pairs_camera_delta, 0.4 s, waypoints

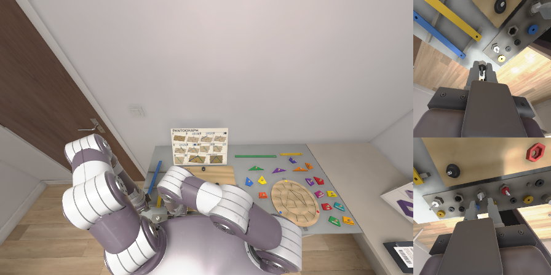R -149 444 784, 0 67 74, 100 -1 1, 27. L -330 385 761, 0 67 74, 51 64 -57, 17. Base. Camera 953, 0 -67 -74

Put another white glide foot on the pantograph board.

R: position x=-4 y=+32 z=+34 rotation rx=-0.3 ry=-0.7 rz=-0.2 | L: position x=+2 y=-1 z=+1 grip=-17 | base forward=+0 left=+0 turn_left=+0.0
